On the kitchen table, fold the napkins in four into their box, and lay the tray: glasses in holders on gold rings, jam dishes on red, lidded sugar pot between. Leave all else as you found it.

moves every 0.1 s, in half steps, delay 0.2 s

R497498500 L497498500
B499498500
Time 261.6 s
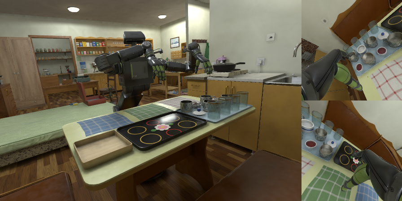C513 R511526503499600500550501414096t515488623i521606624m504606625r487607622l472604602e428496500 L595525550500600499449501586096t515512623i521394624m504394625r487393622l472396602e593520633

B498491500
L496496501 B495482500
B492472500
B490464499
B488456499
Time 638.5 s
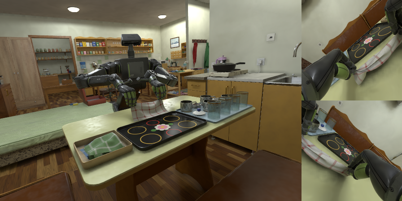C513 R470561485524593474563464431000t515538625i520551626m504550626r488547622l472549609e372525541 L510560512515593467460536584000t512463624i521453624m504450625r487453622l472451609e544544603

R478520541497500497500 L478520541497500497500
R476524540497500497500 L480522541
R476524540 L480524541496500498500
R479524540497498497500 L480526541
R481526538 L481526538497500500500e499518514
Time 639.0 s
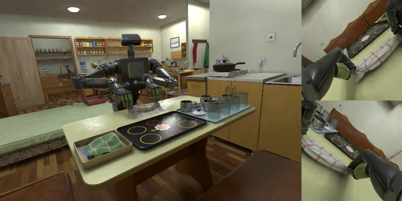C513 R463567496526592471562461432000t515538625i520551626m504550626r488547622l472549609e363526547 L504566523517592464461539583000t512463624i521453624m504450625r487453622l472451609e544550608

R478526535497500500500 L481524536
R481520533 L482522534499500498500
R484516530499500498500 L484518533
R487512525 L487512527
R489510521 L490508522
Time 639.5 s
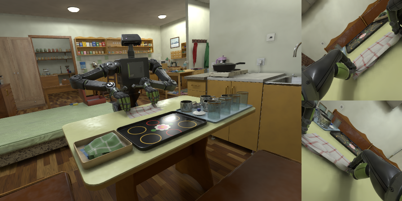C513 R458573505528591469562458433000t515538625i520551626m504550626r488547622l472549609e357526553 L499573532518591462461542582000t512463624i521453624m504450625r487453622l472451609e544556612

R493504517 L495504515
R496502511 L496502511
hold
hold
hold
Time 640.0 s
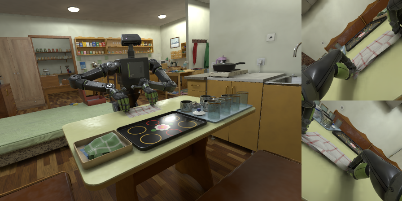C513 R456576509528591469561458433000t515538625i520551626m504550626r488547622l472549610e354526556 L497575536518591462461542582000t512463624i521453624m504450625r487453622l472451609e543558614

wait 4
R500494500 L500494500
R502490499 L502490499
R503482497501500502500 L502484496501500502500
R505476496503502503500 L503480495503500503500
R506472495504502505500e508484488 L505474490504500502500
R508472493504500505500e508486488 L506472489504498502500
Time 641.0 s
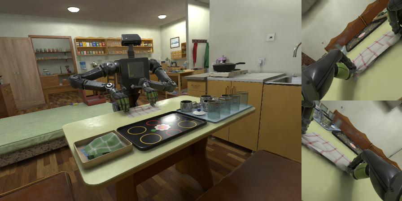C513 R456574508528591470562459433000t515538625i520551626m504550626r488547622l472549609e354525555 L497573536517591463461541582000t512463624i521453624m504450625r487453622l472451609e543558614

R509470489504500505500 L508470488505498503500
R511472488504500505500 L509472486505500503500e503480482
R511468485504500505500 L510470484504500502500e503476482
R512472484505500503500 L510472484504500502500
R512472487505500503500 L510474484505500503500
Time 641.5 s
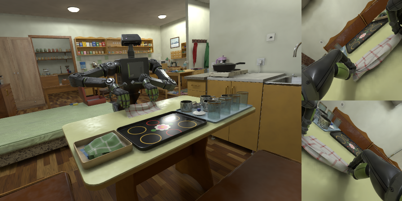C513 R458567505523593473563464431000t515538625i520551626m504550626r488547622l472549609e357522551 L499566532515593467460536584000t512463624i521453624m504450625r487453622l472451609e543552609

R511476488503500503500 L508478488505500503500
R509482492501500502500 L506482492
R505488496501500502500 L506488495
R502492499 L504492499500500500500
hold
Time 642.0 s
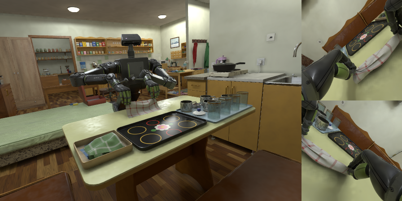C513 R460562501521595476564468430000t515538625i520551626m504550626r488547622l472549609e360522549 L500561528514595471459532585000t512463624i521453624m504450625r487453622l472451609e542549606

L500498503
hold
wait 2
R500498506 L500498506501500502500
R498498510501500502500 L496498511
R492498515503498503500 L492500518503500500500
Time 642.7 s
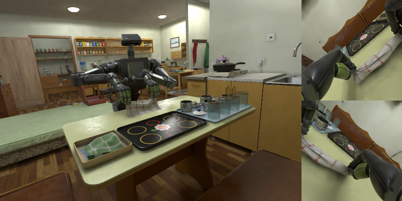C513 R460561501521595477564469430000t515538625i520551626m504550626r488547622l472549609e360522548 L501560528514595471459532585000t512463624i521453624m504450625r487453622l472451609e543549606

R489498521503498503500 L489500523504500502500
R487500525503498503500 L487500527504498502500
R488500526503498503500 L487500527504498502500
R490500525503498503500 L487500527504498502500
R490502525503498503500 L486502526505500503500
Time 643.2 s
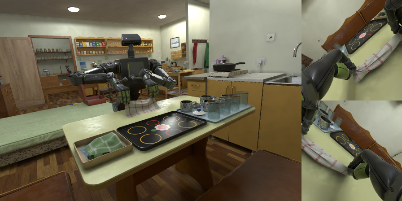C513 R458561506519596479566472430000t515538625i520551626m504550626r488547622l472549609e357520551 L498561533513596474458528586000t512463624i521453624m504450625r487453622l472451609e541551606

R489504523504498505500 L486504526505498503500
R489506523 L488506526e494504500
R489506523503498503500 L487506525504498502500e497504500
R490506522503498503500 L489506523
R493504517 L490504519
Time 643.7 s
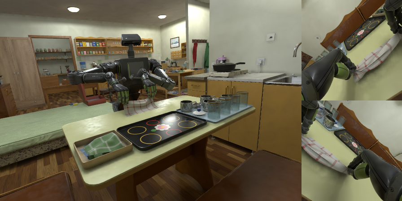C513 R454563512517597482567475430000t515538625i520551626m504550626r488547622l472549609e355518553 L494562540511597478456524587000t512463624i521453624m504450625r487453622l472451609e539552606

R496502511501498502500 L495502512501500502500
hold
L500500503
hold
hold
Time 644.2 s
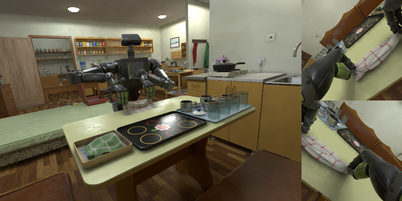C513 R453564514515597484569478431000t515538625i520551626m504550626r488547622l472549609e354518554 L492563543510597480456522587000t512463624i521453624m504450625r487453622l472451609e539553607

hold
R503494500500502500500 L503494500
R504488499501502502500 L503488497503500500500
R506480495504502502500 L506480492504500502500
R506474492505502503500 L508474488505500503500
R508472491505502506500 L511470488505500503500
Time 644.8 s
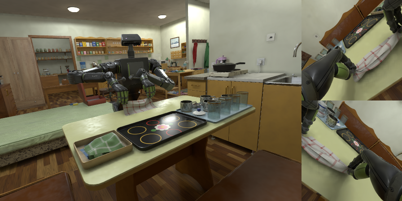C513 R453563514515598484568479430000t515538625i520551626m504550626r488547622l472549609e354518553 L493562542510598482456521587000t512463624i521453624m504450625r487453622l472451609e538553606

R509470489505502506500 L511470488505500503500e507468481
R509468492505502506500 L509470489508502503500e516456478
R506468495508502506500 L508468491510502505500e516452478
R504468499509502508500 L506466495510500505500e514452480
R501468502508502509500 L503468500510500505500e513454481
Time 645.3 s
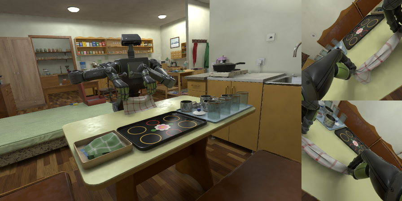C513 R455556511510599490568486428000t515538625i520551626m504550626r488547622l472549609e358518549 L495555538506599488456514589000t512463624i521453624m504450625r487453622l472451609e540546602

R500472506508500509500 L498474504511502506500e508462485
R498480510509500508500 L497480508510502505500e504472489
R493488514508500506500 L495488512508500503500e502480493
R490496516504500505500 L493496517505500503500e502488496
R492498515503500503500 L492498515504500502500e503490497
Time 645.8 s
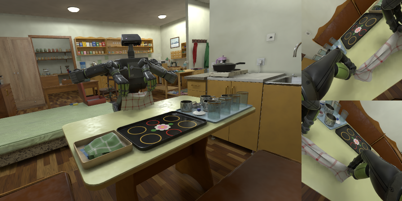C513 R454550512502600499568498427000t515538625i520551626m504550626r488547622l472549609e363516545 L494549539502600498456502590000t512463624i521453624m504450625r487453622l472451609e543534597

R496500511 L496500511e504490499
L500500506501500502500e504492499
R501500504
hold
L500496503
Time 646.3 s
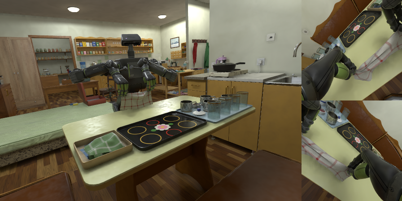C513 R453550514500600500568500426000t515538625i520551626m504550626r488547622l472549609e362516546 L493549541500600500456500590000t512463624i521453624m504450625r487453622l472451609e544532597

hold
hold
hold
hold
hold
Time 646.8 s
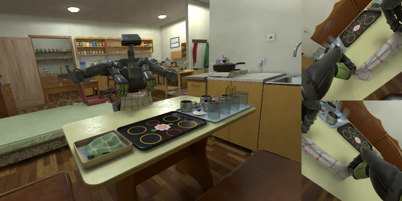C513 R453550514500600500568500427000t515538625i520551626m504550626r488547622l472549609e362516546 L493549541500600500456500590000t512463624i521453624m504450625r487453622l472451609e544532597

hold
hold
hold
hold
hold
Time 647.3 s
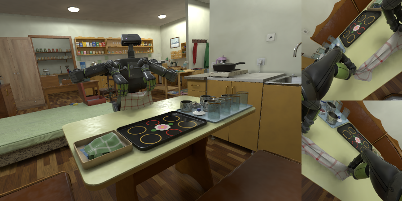C513 R453550514500600500568500426000t515538625i520551626m504550626r488547622l472549609e362516546 L493549541500600500456500590000t512463624i521453624m504450625r487453622l472451609e544532597

hold
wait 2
R501500502 L501500502
R502502499 L502504499e506490500
R505508496 L505508496e511484501
R506514492 L508512493e513486502
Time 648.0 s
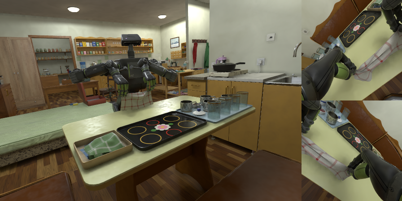C513 R453550514500600500568500427000t515538625i520551626m504550626r488547622l472549609e362516546 L493549541500600500456500590000t512463624i521453624m504450625r487453622l472451609e544532597

R509518489500500503500 L509518489e513486502
R511516482 L510518484e515478502
R514514477 L514516477e514474501
R517512471501500502500 L519512470501500502500e513470499
R522510467503500503500 L522510467503500503500
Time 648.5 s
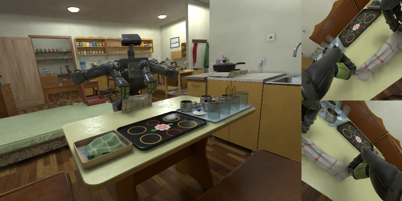C513 R455555510499600500568501427000t515538625i520551626m504550626r488547622l472549609e365518544 L495554538500600500456500590000t512463624i521453624m504450625r487453622l472451609e547528598

R524508463503500503500 L524506463503500503500
R524508463 L524508463504500502500
R523508466501500502500 L522508465
R523510466503500503500 L521510466501500502500
R522512465503500503500e534502484 L522514465503500503500
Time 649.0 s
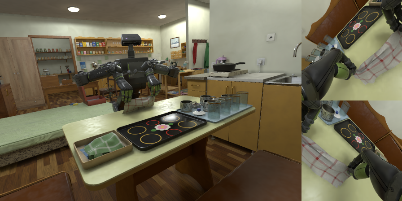C513 R461558500497600503568504427000t515538625i520551626m504550626r488547622l472549609e374521539 L501557527499600504456496590000t512463624i521453624m504450625r487453622l472451609e548524597

R522516465 L523518466
R521518466503500503500 L523518466501500502500
R520520469 L520520469504500502500
R520520469501500502500 L519520470
R519522470501500504500 L519524470501500502500
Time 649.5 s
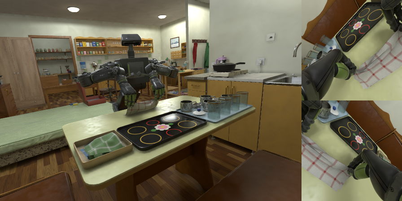C513 R467563490494600506568508427000t515538625i520551626m504550626r488547622l472549609e384523535 L507563517497600508456492590000t512463624i521453624m504450625r487453622l472451609e545525596

R519524470 L522526470501500502500
R517526471501502502500 L520526472501500502500
R516528473501502502500 L519526473501500502500
R514524477501500502500 L514524477501500502500
R513522478 L515522481e484498490
